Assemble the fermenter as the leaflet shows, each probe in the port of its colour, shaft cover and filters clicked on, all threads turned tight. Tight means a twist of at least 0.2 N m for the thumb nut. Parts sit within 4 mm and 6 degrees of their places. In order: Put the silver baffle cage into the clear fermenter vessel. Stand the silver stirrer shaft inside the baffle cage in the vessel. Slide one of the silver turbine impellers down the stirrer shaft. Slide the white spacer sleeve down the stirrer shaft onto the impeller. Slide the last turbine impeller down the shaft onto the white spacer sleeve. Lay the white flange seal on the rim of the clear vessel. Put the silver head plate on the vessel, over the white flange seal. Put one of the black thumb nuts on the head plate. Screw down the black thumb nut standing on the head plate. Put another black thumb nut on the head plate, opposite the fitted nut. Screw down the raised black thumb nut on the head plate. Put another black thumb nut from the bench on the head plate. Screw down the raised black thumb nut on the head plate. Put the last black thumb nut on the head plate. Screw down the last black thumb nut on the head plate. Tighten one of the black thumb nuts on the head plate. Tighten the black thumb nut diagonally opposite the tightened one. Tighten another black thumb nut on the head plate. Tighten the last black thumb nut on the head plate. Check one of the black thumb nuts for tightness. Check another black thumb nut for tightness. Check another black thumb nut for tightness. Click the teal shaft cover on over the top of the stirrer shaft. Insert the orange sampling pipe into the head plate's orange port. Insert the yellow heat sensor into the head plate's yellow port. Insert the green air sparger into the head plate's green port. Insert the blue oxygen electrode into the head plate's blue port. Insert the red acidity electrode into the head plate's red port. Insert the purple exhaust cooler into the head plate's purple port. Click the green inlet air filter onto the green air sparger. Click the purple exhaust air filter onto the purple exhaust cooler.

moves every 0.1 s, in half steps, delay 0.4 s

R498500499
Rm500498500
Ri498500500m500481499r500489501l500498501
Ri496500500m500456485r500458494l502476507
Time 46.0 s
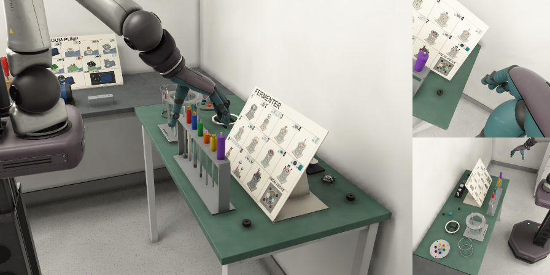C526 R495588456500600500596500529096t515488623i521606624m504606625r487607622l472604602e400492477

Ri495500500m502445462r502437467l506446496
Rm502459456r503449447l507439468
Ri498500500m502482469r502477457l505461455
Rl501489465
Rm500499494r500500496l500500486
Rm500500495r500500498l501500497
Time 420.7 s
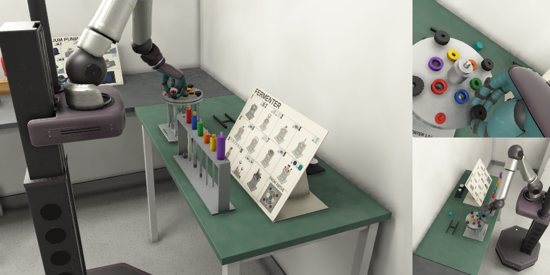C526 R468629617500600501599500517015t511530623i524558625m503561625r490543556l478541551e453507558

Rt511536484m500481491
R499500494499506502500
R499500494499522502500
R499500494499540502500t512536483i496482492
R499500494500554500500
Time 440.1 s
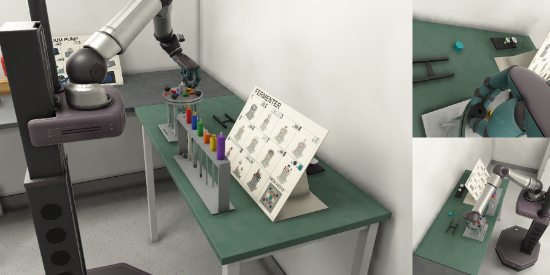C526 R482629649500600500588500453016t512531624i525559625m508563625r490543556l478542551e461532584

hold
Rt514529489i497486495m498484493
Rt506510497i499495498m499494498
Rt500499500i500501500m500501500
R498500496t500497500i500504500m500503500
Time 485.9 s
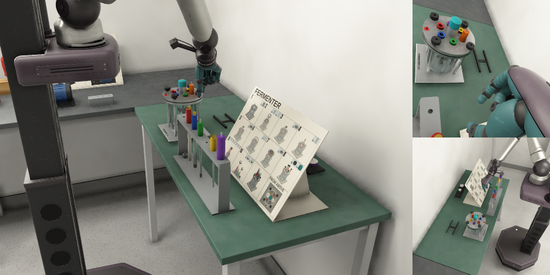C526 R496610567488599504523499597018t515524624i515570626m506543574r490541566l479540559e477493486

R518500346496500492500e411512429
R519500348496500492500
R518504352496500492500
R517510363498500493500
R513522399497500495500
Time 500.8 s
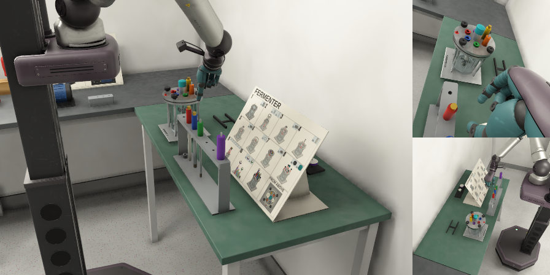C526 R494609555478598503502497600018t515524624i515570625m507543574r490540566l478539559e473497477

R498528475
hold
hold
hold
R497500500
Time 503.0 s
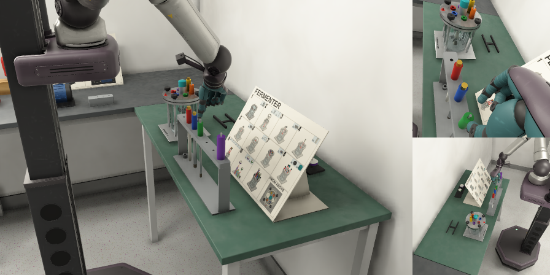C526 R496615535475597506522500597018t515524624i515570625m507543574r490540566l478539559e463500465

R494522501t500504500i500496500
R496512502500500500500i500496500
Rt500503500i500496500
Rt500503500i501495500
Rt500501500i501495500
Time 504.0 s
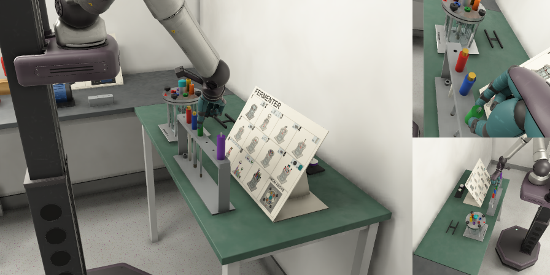C526 R495624535474596506522500597007t515530624i516561626m507543574r490540566l478539559e466507464

R497452500m500500497r500500497l501500498
R497428500m500500497l500500498
R497414500m500500497r500500497l500500498
R497406500
R497404500m500500497r500501497l500501498
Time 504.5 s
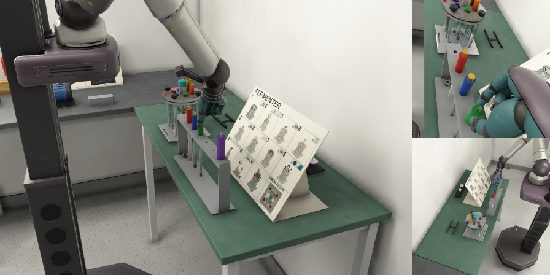C526 R495622535474596506522500597005t515532624i516561625m507544570r490540562l479539556e466507464

R496404502
R497404500m500500497r500501498l500501498
R496404502
R497404500
R497404500m500501499r500501499l500501499
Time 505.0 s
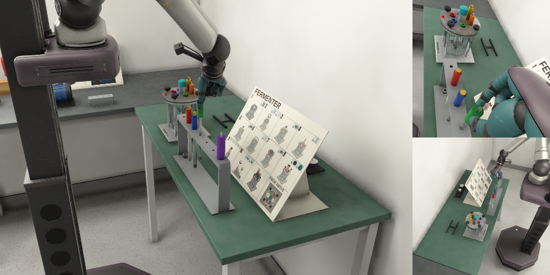C526 R495606535475597506523500597005t515532624i516561625m507544566r490540558l479540553e459494466

R497404500
R496404502
R496404505r499502499
R494404513499502502500
R492408522
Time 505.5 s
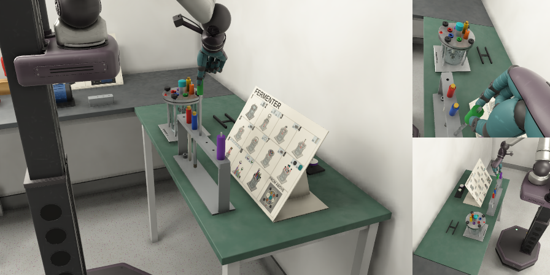C526 R495587535475597506523500597005t515532624i516561625m507544563r490541557l478541551e450481469

R489414538500504500500
R487424557502506501500
R482444588502510501500
R477464616502514501500
R473488636500516500500
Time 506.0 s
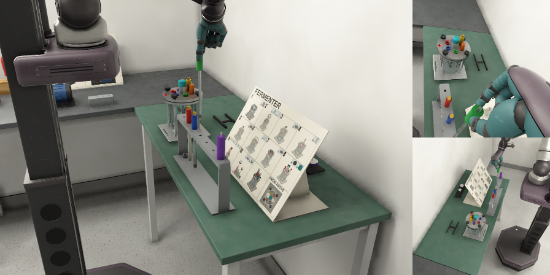C526 R495569537475597506523500597006t515532624i516561625m507545563r490543556l478542551e440470475

R470506646500516500500
R469518648500516500500
R469524651500518500500
R470526649501518498500
R469528651501518498500
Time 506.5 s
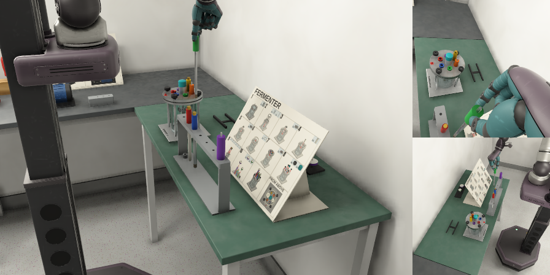C526 R491560556475596508531500595006t515532624i516561625m507545563r490543556l478542551e437462484

R469528651501518498500
R469528651501518498500
R469528651501518498500
R470526649501518498500
R470530644501518498500
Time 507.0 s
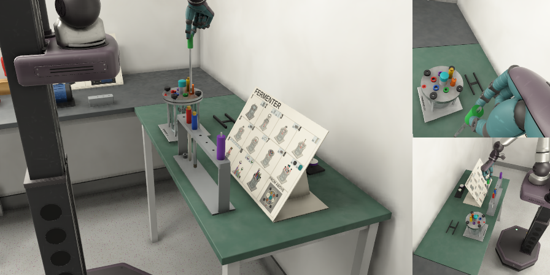C526 R486565585475596510541501591006t515532624i516561625m507545563r490543556l478542551e447460498

R473532631501516498500
R480538597
R487542559
R494532526500504497500
R498518506
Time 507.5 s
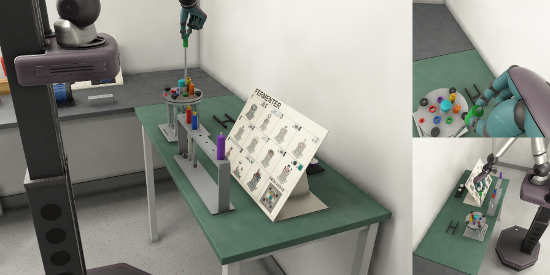C526 R481571614476596513551501586006t515532624i516561625m507545563r490543556l478542551e457459521

hold
hold
hold
Rt502513496
hold
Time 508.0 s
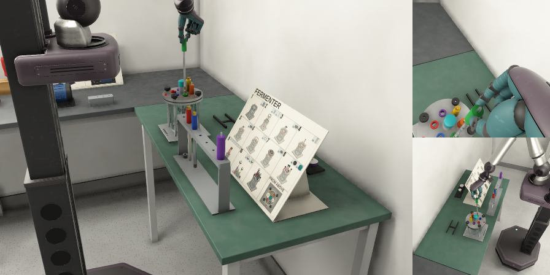C526 R479577624478596514555500584006t515532624i516561625m507545563r490543556l478542551e460462536

hold
hold
R499498494
hold
hold
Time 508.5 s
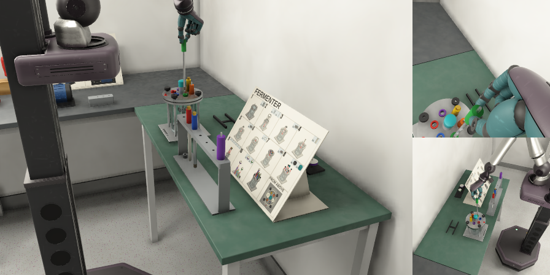C526 R479577624478597514555500584006t515532624i516561625m507545563r490543556l478542551e460462536

hold
hold
R499508494503500500500
R501518493506500499500
R501526493
R499530494506500499500
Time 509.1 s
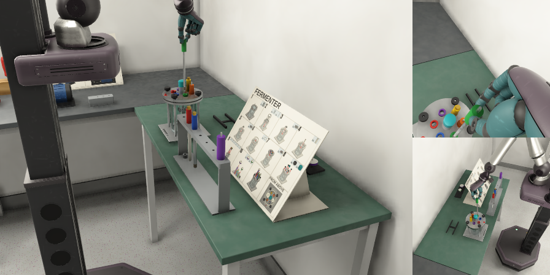C526 R479577624478597514555500584006t516532624i516561625m507545563r490543556l478542551e461462536

R498536496
R497546497
R498564496
R498584496
R498598496
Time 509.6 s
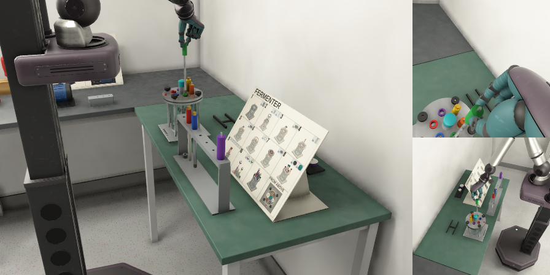C526 R479581624478596516555498584006t516532624i516561625m507545563r490543556l478542551e466465534

R497606497
R497610497
R497610497e571608514
R497598497e560600508
R498584496e546590510
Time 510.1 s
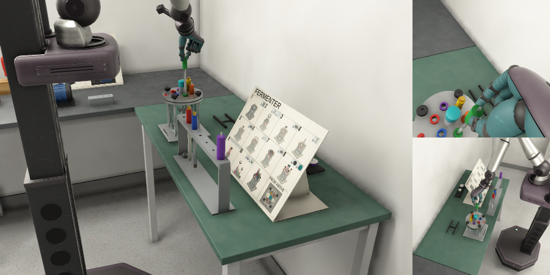C526 R479596624478596517555498584006t516532624i516561625m507545563r490543556l478542551e477476536

R498562496e532566505
R498546496e522548505
Re513530500
hold
hold
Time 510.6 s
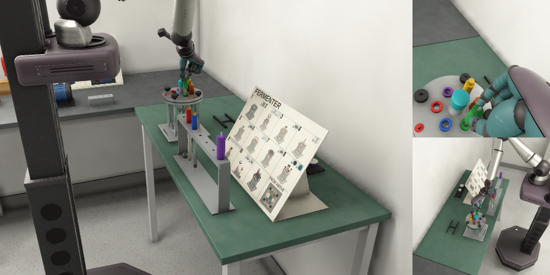C526 R479615624478596517555498584006t516532624i516561625m507545563r490543556l478542551e490495539

R497500497
hold
hold
hold
hold
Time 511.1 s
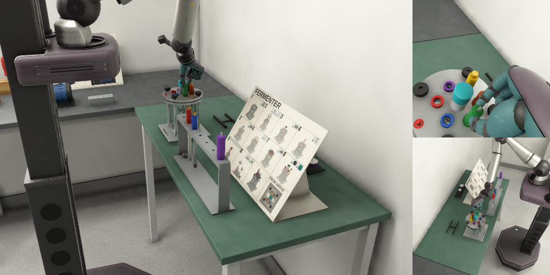C526 R479620623478596517555497584006t516532624i516561625m507545563r490543556l478542551e493501539

R500498497t501507498i501493498
Rt501500500i500499500
Rt500498500i500502500
Rt500496500i500504500
Ri500504500
Rm500500501
Rm500499505r500499502l500499501
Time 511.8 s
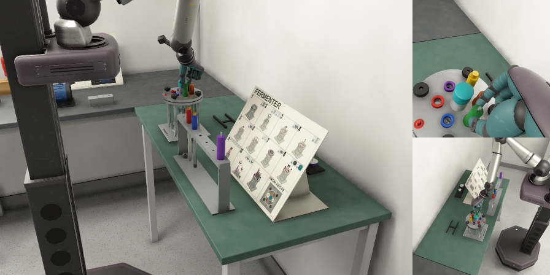C526 R479620624478596517555497584007t516531624i515561626m507545563r490543556l478542551e493502539

Ri500501500m499500506r500498506l501498505
Rm499500504r500498504l500498504
Rm500500502r500499506l501498504
R498486499t499499500m500500502r500499505l501499503
R498466499m500500502r500499505
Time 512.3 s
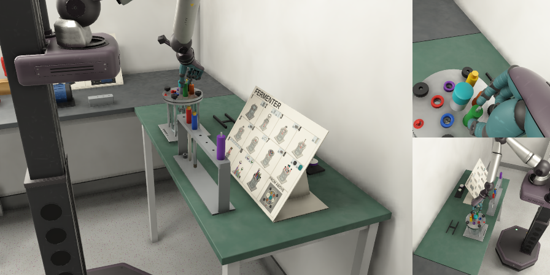C526 R479620623478596517555497584012t516528624i515566626m507544566r490542557l478541551e493502539

R497452497m500500502r500500502
R497448497m500500502r500500501l500500502
R498456496m500500502
Rm500500502
Rm500500502
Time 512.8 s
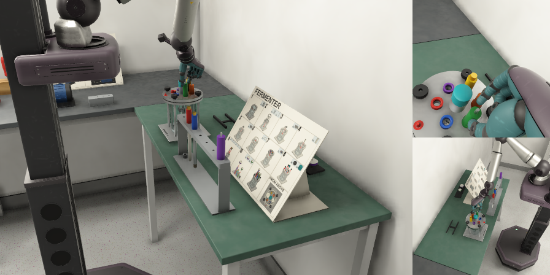C526 R479618624478596517555497584014t515527624i515567626m506544570r490540565l479539558e492500539

R498494499m500500502
hold
hold
hold
R502498473498494496500t500497500i499503500
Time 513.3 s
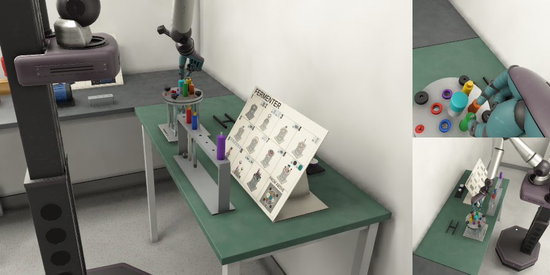C526 R479611623478596517555497584014t515527624i515567626m506544573r490540566l479538559e489493538

R506496445498486493500
R510494410498476490500
R514492382496470489500i500501500
R515492362496464486500
R515492352496462486500
R516492348494460485500
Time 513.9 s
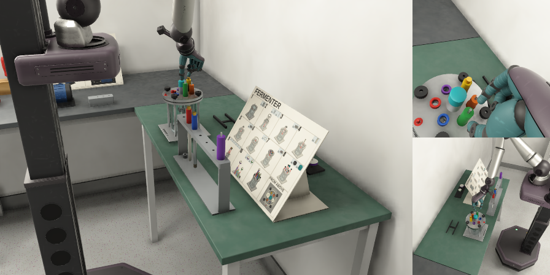C526 R480611619480597515551497586017t515524624i515569626m507544574r490540566l479538559e489492536

R515492347494460485500
R516492348494460485500
R516492348494460485500
R518492346494460485500e417524349
R516492348494460485500e408524363
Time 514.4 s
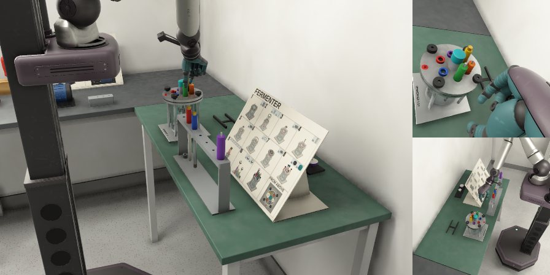C526 R484610593486599508529496596018t515524624i515570626m507544574r490540566l479538559e487492509

R516496355496462486500e409526381
R513504368495464488500e418528401
R509518401496474492500e447534433
R506530440497484495500e476530463
R501526470e496520486
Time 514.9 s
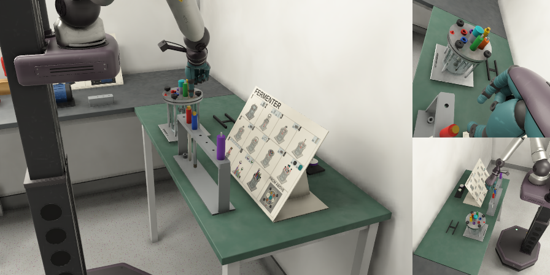C526 R488608563495600502503498600018t515524624i515570626m507544574r490540566l479538559e473495478

Re503510497
R500506497
R497502500
hold
hold
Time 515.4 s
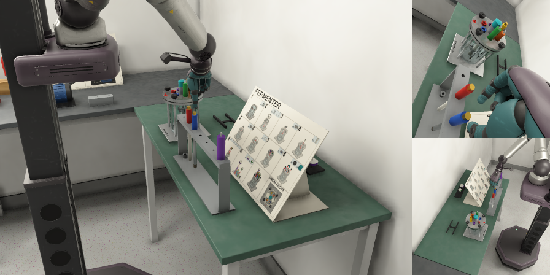C526 R490612547500600500488500599018t515524624i515570626m507544574r490540566l479538559e463501464

hold
hold
R497498503
hold
R496500505
R496500502
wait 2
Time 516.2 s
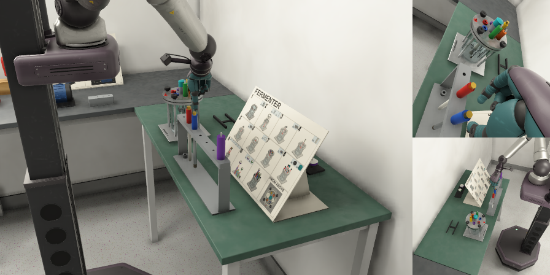C526 R490613547500600500488500599018t515524624i515570626m507544574r490540566l479538559e463502464

R497514500
R498528499
R498538499
R498542499t500505500i500494500
R497540500
R497534500i500493499
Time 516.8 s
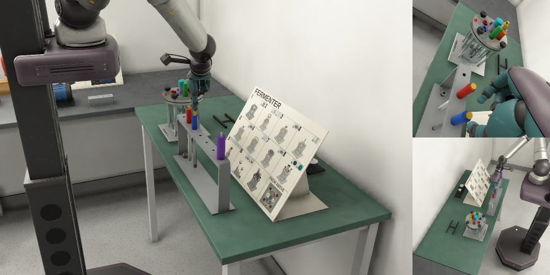C526 R490613548500600500488500599018t515524624i515570626m507544574r490540566l479538559e464502464

R497522500t500504500i500493499
R497512500i501494500
Rt500503500
Ri500497499
Rt501508498i501492497m500500498r500500498l500501498
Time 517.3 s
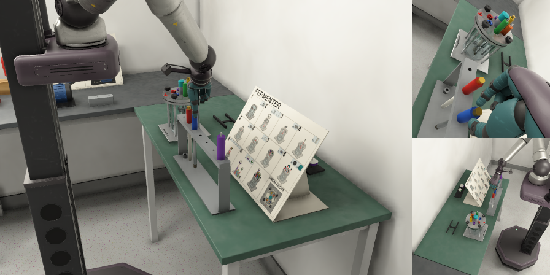C526 R490621548500600500488500599010t515529624i515564626m507544574r490540566l479538559e467508465

Rt502513496i502487495m500500497r500500497l501501497
Rm500500497
Rt501515495i502486495m500500497r500500497l501501498
R497494500t501514496m500500497r500500497l501500498
R497476500m500500497l500500498
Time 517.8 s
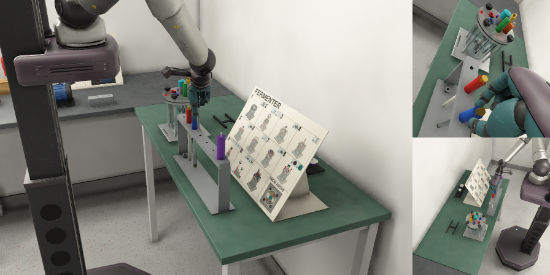C526 R490622548500600500488500599007t515530624i516560625m507544574r490540565l478539559e468509465

R497452500m500500497r500500497l500500498
R497430500
R497414500m500500497r500501497l500501498
R497408500
R497404500m500500497r500501498l500501498
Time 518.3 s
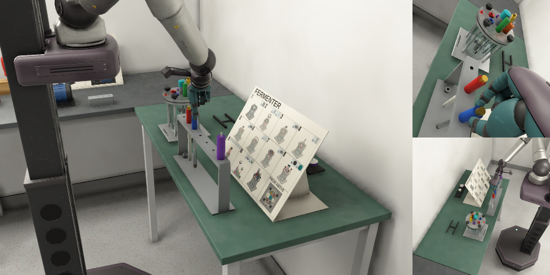C526 R490622548500600500488500599006t515531624i516560625m507544569r490540561l479540555e467508465

R497404500
R496404499
R497404500m500501498r500501499l500501499
R497404500
R497404500
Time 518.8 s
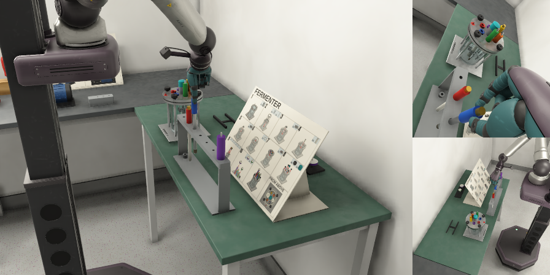C526 R490606548500600500488500599006t515531624i516560625m507544565r490541558l478541552e460497464

R496404502
R496406502502498501500
R495406506
R493408515
R491410526500496500500
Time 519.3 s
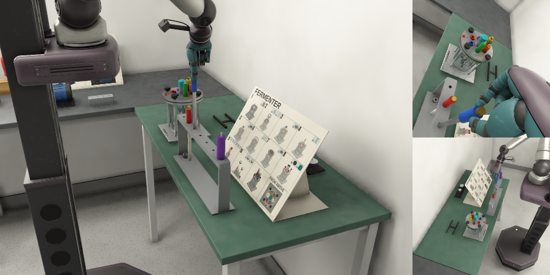C526 R490588547500600500488500599006t515531624i516560625m507545562r490542556l478542551e450486465

R486420548500494500500
R480432569500490500500
R473454599500486500500
R466478623500484500500
R461500639500482500500
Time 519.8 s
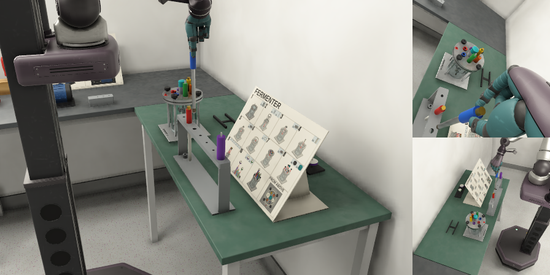C526 R489570549500600500487500599006t515531624i516560625m507545562r490542556l478542551e440478467

R460516646500482500500
R459524648500482500500
R459528648502482501500
R457530646503482500500
R457530646503482500500
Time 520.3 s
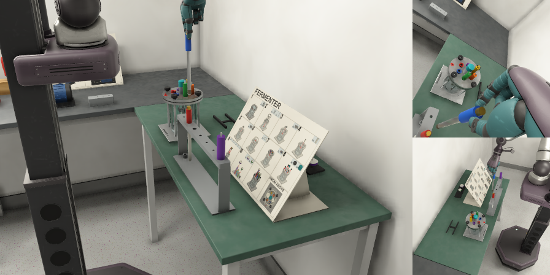C526 R484561568500600500479500598006t515531624i516560625m507545562r490542556l478542551e447472477

R457530646501480498500
R459530645501480498500
R461534639501482498500
R464536626501484498500
R473542592501488498500
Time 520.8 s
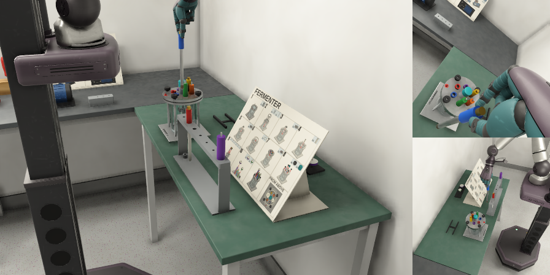C526 R477567596499600500467500594006t515531624i516560625m507545562r490542556l478542551e467472498

R483542556
R491532524
R495518506
hold
hold
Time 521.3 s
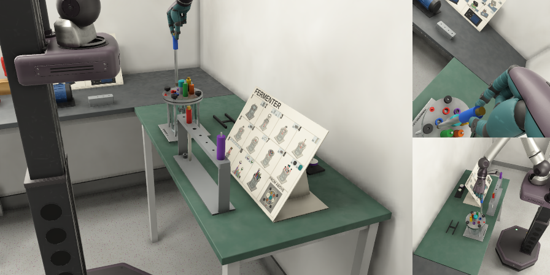C526 R470574623500600500456500590006t515531624i516560625m507545562r490542556l478542551e479477523

hold
hold
hold
hold
R499498494
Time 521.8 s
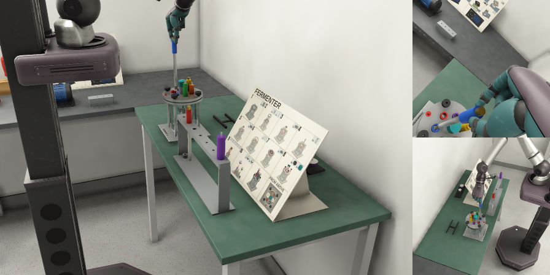C526 R469578626500600500454500589006t515531624i516560625m507545562r490542556l478542551e481480527

hold
R499498494
hold
hold
hold
R498508496
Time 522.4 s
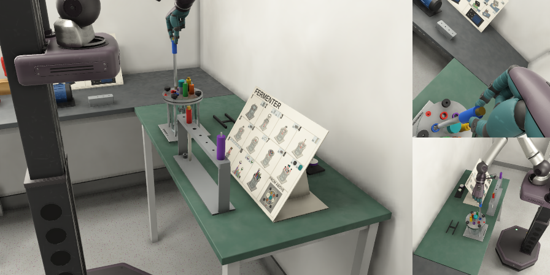C526 R469578626500600500454500589006t515531624i516560625m507545562r490542556l478542551e481480527

R500520497499500502500
R500528497
R500530497
R498534499
R498544496
R498564496
R498582496
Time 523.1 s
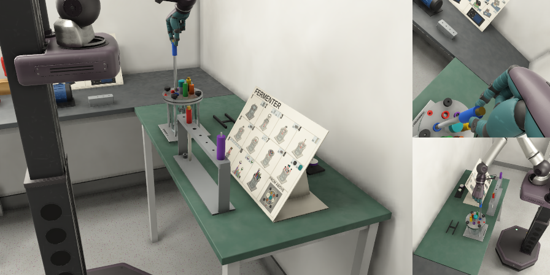C526 R469580625499600500454500589006t515531624i516560625m507545562r490542556l478542551e482481528

R497598497
R498604499
R497606497
R498604496
R498588496
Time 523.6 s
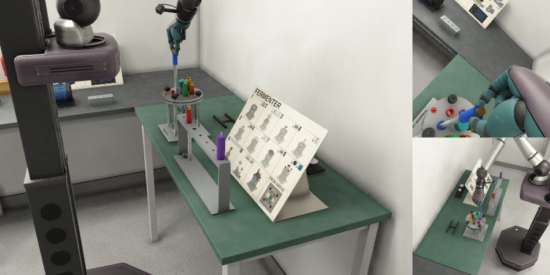C526 R469591625499600499454500589006t515531624i516560625m507545562r490542556l478542551e486487531

R498572496
R498552496
R497538497
R498524496
hold
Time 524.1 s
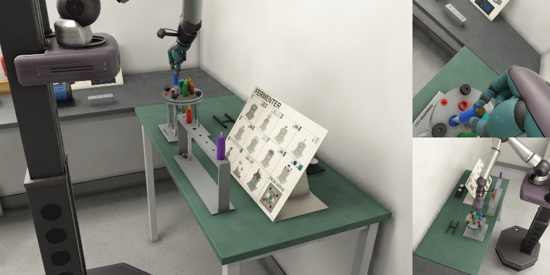C526 R469611626499600499454500589006t515531624i516560625m507545562r490542556l478542551e492500538

hold
hold
R498498499
hold
Rt502511497i502489496r500501500
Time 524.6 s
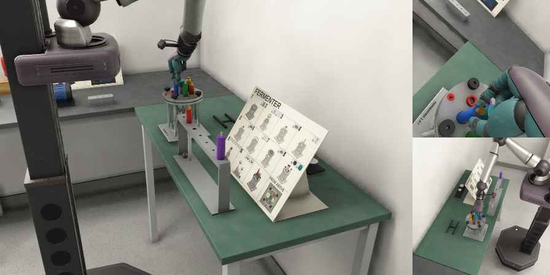C526 R469619625499600499454500589006t515531624i516560625m507545562r490542556l478542551e494506540

Rt501504499i501496499
Rt500499500i500501500r500499500
Rt500497500i500503500r500499500
Rt499496500i499504500
Rt500497500
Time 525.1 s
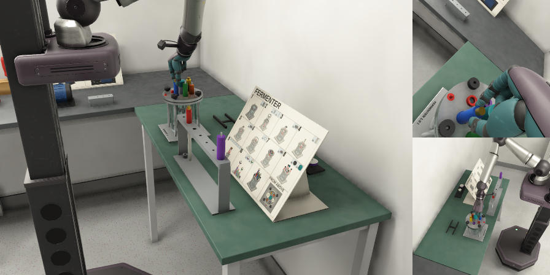C526 R469619626499600500454500589007t515531624i516560625m507545562r490542556l478542551e494506540

Rt500499500i500503500m500500502r500500501l500499501
Ri500502500m500497504r500498503l501497503
Ri500502500m500499505r500499506l500499504
Rm499499508r500499504l501498504
R498494496r500500503l501499505
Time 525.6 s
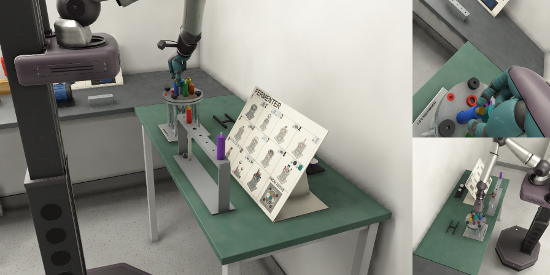C526 R469619626499600499454500589013t515527624i515564625m507545562r490542556l478542551e494506540

R498478496m500500505r500500502
R498458496r500500502l500501503
R500448497m500500502r500500502l500500502
R500448497r500500502
R498464499r500500502l500500501
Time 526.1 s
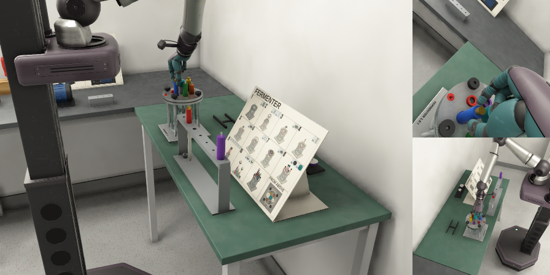C526 R469619625499600499454500589013t515527624i515567625m506543571r490540562l479539557e494506540

hold
hold
R498496496
hold
R498498496
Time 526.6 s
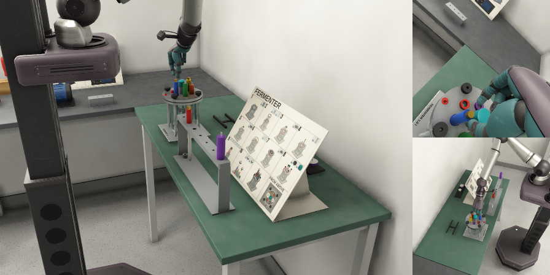C526 R469610626500600500454500589013t515527624i515567625m506543574r491540565l479539560e492500538

R498496496t500497500i500503500
R502482488
R503466474t500497500
R513468441
R519478407
R527492379
R528500365
